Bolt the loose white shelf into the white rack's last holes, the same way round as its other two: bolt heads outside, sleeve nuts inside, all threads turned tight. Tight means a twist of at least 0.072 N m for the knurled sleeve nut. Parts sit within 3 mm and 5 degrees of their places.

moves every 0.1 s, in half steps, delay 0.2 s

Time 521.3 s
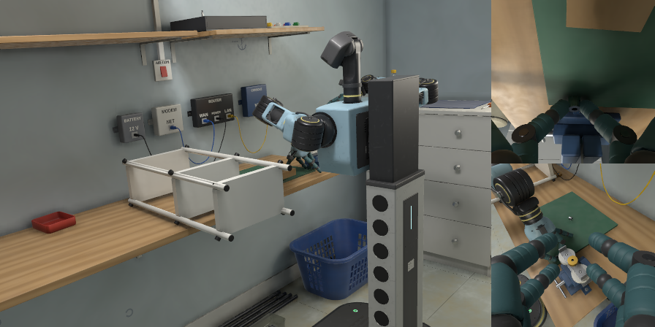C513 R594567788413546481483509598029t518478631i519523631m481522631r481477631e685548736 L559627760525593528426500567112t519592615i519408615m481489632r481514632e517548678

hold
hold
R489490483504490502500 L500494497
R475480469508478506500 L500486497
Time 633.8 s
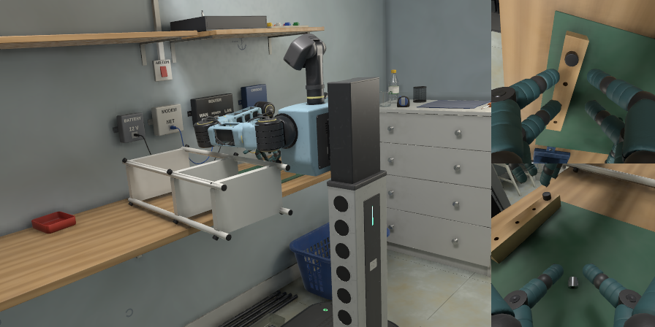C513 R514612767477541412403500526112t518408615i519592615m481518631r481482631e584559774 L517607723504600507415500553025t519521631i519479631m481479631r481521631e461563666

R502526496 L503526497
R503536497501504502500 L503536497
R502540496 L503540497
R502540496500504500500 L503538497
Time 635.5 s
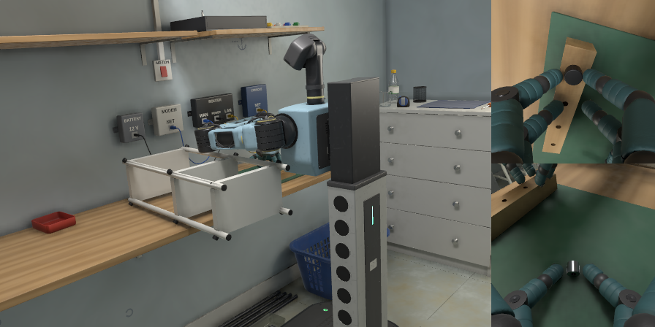C513 R514623767474541413404500528112t518408615i519592615m481518631r481482631e582565773 L518618723504600507415500553016t519516632i519484631m481484631r481515631e461568665

Lt500492496i500511495m500511495r500489495
Rr500501500 Lt500488494i500518492m500516492r500484492
Rr500501499 Lt500488495i500518492m500515493r500485493
Rr500501498 Lt500488495i500519492
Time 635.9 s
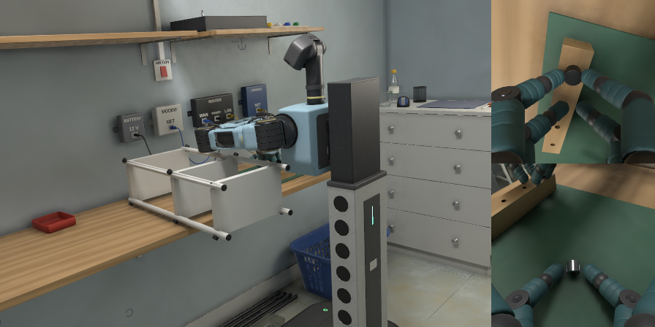C513 R514623767474541413404500528112t518408615i519592615m481518631r481482632e582565773 L518618723504600507415500553012t519514630i519485630m481493628r481506628e461568665

Rr500501498
Rr500500498
Rr500499500
Rm500501501r500499501
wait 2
Rm500501501
R502498496m500501500
hold
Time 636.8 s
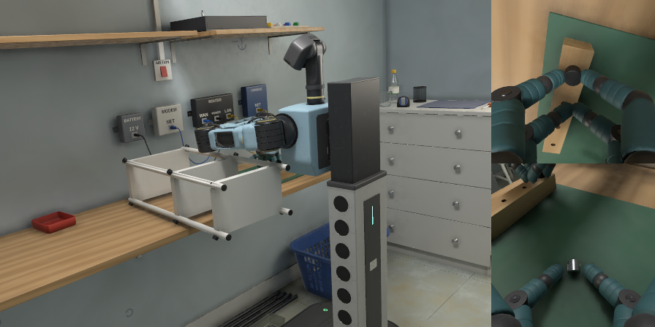C513 R514623767474541413404500528112t518408615i519592615m481519631r481482631e582565773 L518618723504600507415500553012t519513630i519485630m481494627r481505627e461568665

Rm500501499
hold
Rm500500499
Rm500499500
hold
Rm500492500r500507500
hold
Rm500494500
Rm500497500
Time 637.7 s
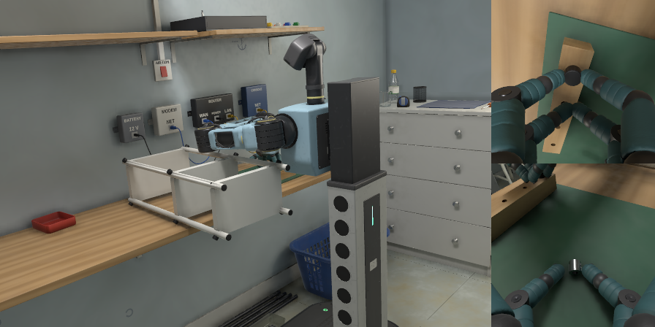C513 R514623766474541413404500528112t518408615i519592615m481514631r481486631e583565773 L518618723504600507415500553012t519513630i519485630m481494627r481505627e461568665

Rm500495500r500505500
Rm500493499r500507499
Rm500491499r500509499
R499498496m500489497r500510497
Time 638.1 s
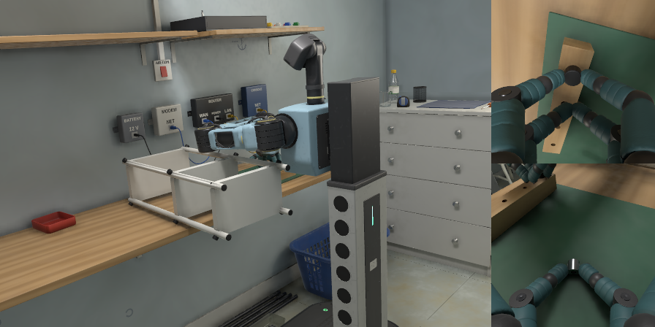C513 R514623767474541413404500528112t518408615i519592615m481513632r481487632e583565773 L518618723504600507415500553012t519513630i519485630m481494627r481505627e461568665

Rm500488496r500511496
Rm500488494r500511495
hold
hold
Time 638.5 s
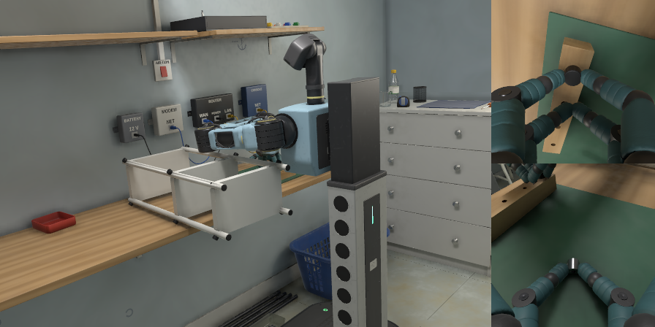C513 R514623766474541413404500528112t518408615i519592615m481512632r481488633e583565773 L518618723504600507415500553012t519513630i519485630m481494627r481505627e461568665

R500496497 L500496497
R500492497 L500492497
R500488497 L500488497
R500484497 L500486497
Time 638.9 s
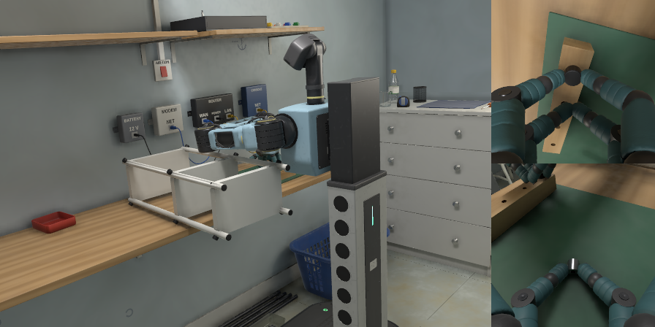C513 R514622766474541413404500528112t518408615i519592615m481512632r481488632e583564773 L518618723504600507415500553012t519513630i519485630m481494627r481505627e461568665

R500480497 L500482497
R502480499 L500480497
R502484499 L500484497
hold
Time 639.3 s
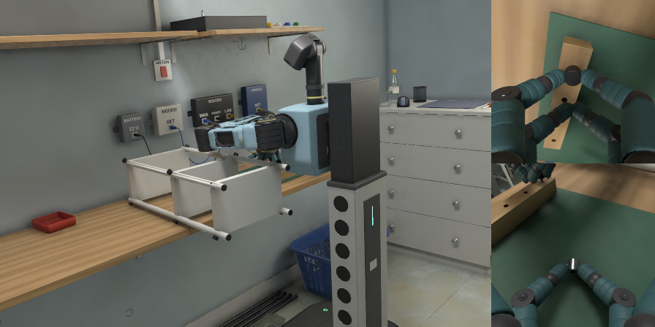C513 R514620766474541413404500528112t518408615i519592615m481512632r481488632e583563774 L518615723504600507415500553012t519513630i519485630m481494627r481505627e461567665

hold
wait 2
R502488496 L500490497
R502476496 L500478497
R502456496 L500458497
